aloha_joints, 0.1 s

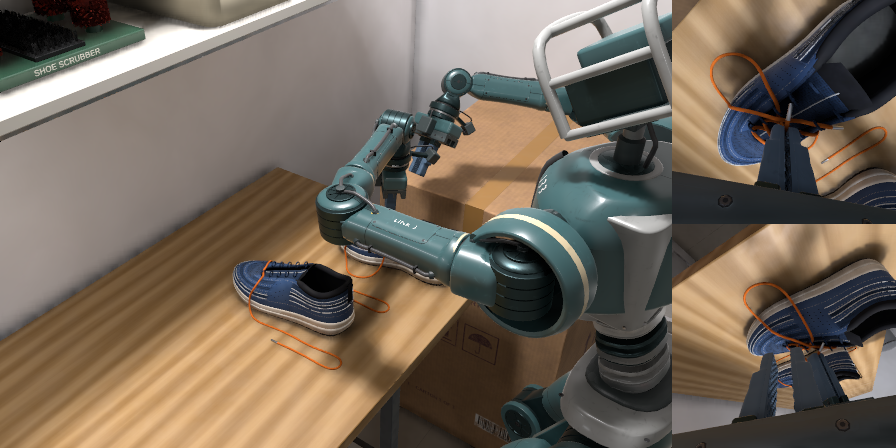R joints 79 45 -74 86 111 -75 -44, 519 -133 163, -2 61 -79, -99 11 10, 14. L joints 87 10 -86 80 84 -95 116, 488 -1 121, 4 4 -100, -73 69 0, 2. Torso joints 372. Base. Camera -278 889 919, 59 -56 -57, -70 -71 -3
[1.518, 0.180, -1.495, 1.400, 1.461, -1.650, 2.024, 0.02, 1.380, 0.782, -1.284, 1.502, 1.945, -1.306, -0.768, 0.13, 0.372, 0.000, 0.000, 0.000]

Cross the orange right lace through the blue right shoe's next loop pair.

[1.514, 0.181, -1.495, 1.406, 1.459, -1.648, 2.029, 0.00, 1.379, 0.782, -1.284, 1.503, 1.945, -1.306, -0.768, 0.13, 0.372, 0.000, 0.000, 0.000]
